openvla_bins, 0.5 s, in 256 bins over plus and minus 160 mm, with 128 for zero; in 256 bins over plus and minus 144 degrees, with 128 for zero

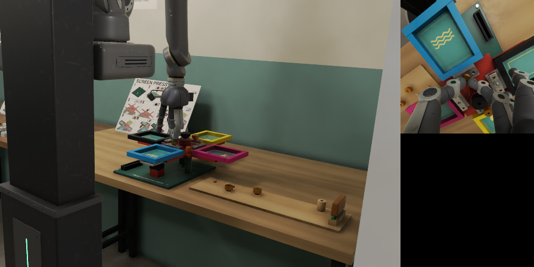R -94 3 1423, -5 97 22, -34 -23 91, 3, tips 0 -14 175, 30 98 175, 0 11 177, -30 98 175. Base. Camera 1267, 5 -97 -22

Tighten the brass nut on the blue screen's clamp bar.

130 129 127 125 183 141 0 128 128 128 128 127 128 128 128 128 128 127 128 128 128 128
